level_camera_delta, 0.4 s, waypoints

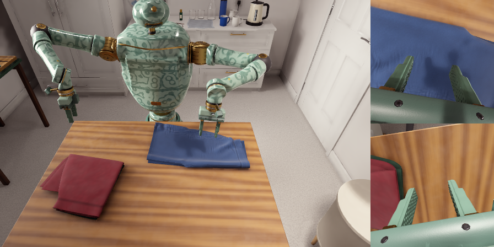R -540 713 898, -2 99 -14, -10 14 99, 51. L 106 729 799, -12 96 -25, -99 -10 7, 59. Base. Camera 866, 0 64 77, 100 0 0

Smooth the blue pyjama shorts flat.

R500500500 L621534491522503503502 B500500500
